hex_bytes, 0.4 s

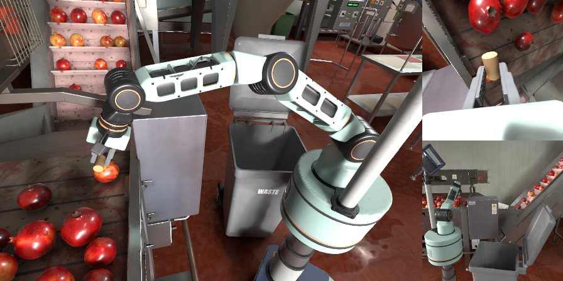R -258 445 438, -40 92 -7, -90 -40 -18, 22. Camera 1710, 5 61 79, 100 -8 0

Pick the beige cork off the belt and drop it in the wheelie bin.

69B7C029773E71F91AD1A
